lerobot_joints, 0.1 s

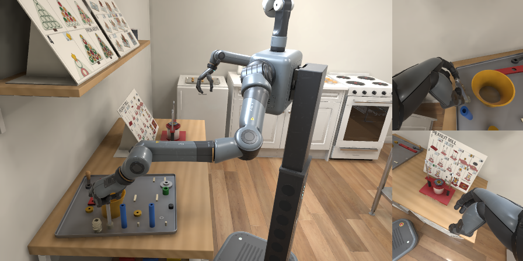R joints 24 72 -20 116 89 -73 13, 514 -255 273, -32 13 -94, 83 51 -21, 40, tips 17 18 124, 26 75 125, 6 75 124, -15 75 121. L joints -22 50 29 84 58 -47 25, 381 721 128, 25 -21 -94, -65 -76 -1, 8, tips 18 -29 107, 25 -63 109, 6 -44 75, -13 -40 67. Torso joints 838. Base. Camera -257 1271 739, 44 -81 -40, -87 -49 3
{"right_j1.pos": 24.0, "right_j2.pos": 72.5, "right_j3.pos": -19.7, "right_j4.pos": 115.9, "right_j5.pos": 88.6, "right_j6.pos": -73.0, "right_j7.pos": 13.0, "right_grip.pos": 42, "right_thumb_x.pos": 16.5, "right_thumb_y.pos": 18.5, "right_thumb_z.pos": 123.8, "right_index_x.pos": 26.1, "right_index_y.pos": 75.0, "right_index_z.pos": 124.5, "right_middle_x.pos": 5.6, "right_middle_y.pos": 74.8, "right_middle_z.pos": 124.5, "right_ring_x.pos": -15.1, "right_ring_y.pos": 75.2, "right_ring_z.pos": 121.2, "left_j1.pos": -22.2, "left_j2.pos": 50.1, "left_j3.pos": 29.0, "left_j4.pos": 83.8, "left_j5.pos": 57.8, "left_j6.pos": -47.2, "left_j7.pos": 24.8, "left_grip.pos": 8, "left_thumb_x.pos": 17.5, "left_thumb_y.pos": -29.1, "left_thumb_z.pos": 107.5, "left_index_x.pos": 25.4, "left_index_y.pos": -62.8, "left_index_z.pos": 108.6, "left_middle_x.pos": 5.6, "left_middle_y.pos": -43.8, "left_middle_z.pos": 75.4, "left_ring_x.pos": -13.1, "left_ring_y.pos": -40.0, "left_ring_z.pos": 67.0, "t1.pos": 838.2, "forward.pos": 0.0, "left.pos": 0.0, "turn_left.pos": 0.0}

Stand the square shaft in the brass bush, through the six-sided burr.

{"right_j1.pos": 24.0, "right_j2.pos": 72.5, "right_j3.pos": -19.7, "right_j4.pos": 115.9, "right_j5.pos": 88.6, "right_j6.pos": -73.0, "right_j7.pos": 13.0, "right_grip.pos": 42, "right_thumb_x.pos": 16.6, "right_thumb_y.pos": 18.2, "right_thumb_z.pos": 123.9, "right_index_x.pos": 26.0, "right_index_y.pos": 75.5, "right_index_z.pos": 124.7, "right_middle_x.pos": 5.6, "right_middle_y.pos": 74.5, "right_middle_z.pos": 124.2, "right_ring_x.pos": -15.5, "right_ring_y.pos": 75.5, "right_ring_z.pos": 121.2, "left_j1.pos": -22.2, "left_j2.pos": 50.1, "left_j3.pos": 29.0, "left_j4.pos": 83.8, "left_j5.pos": 57.8, "left_j6.pos": -47.2, "left_j7.pos": 24.8, "left_grip.pos": 5, "left_thumb_x.pos": 17.5, "left_thumb_y.pos": -30.3, "left_thumb_z.pos": 107.4, "left_index_x.pos": 25.4, "left_index_y.pos": -58.0, "left_index_z.pos": 108.6, "left_middle_x.pos": 5.6, "left_middle_y.pos": -43.8, "left_middle_z.pos": 75.5, "left_ring_x.pos": -13.3, "left_ring_y.pos": -40.3, "left_ring_z.pos": 66.3, "t1.pos": 838.2, "forward.pos": 0.0, "left.pos": 0.0, "turn_left.pos": 0.0}
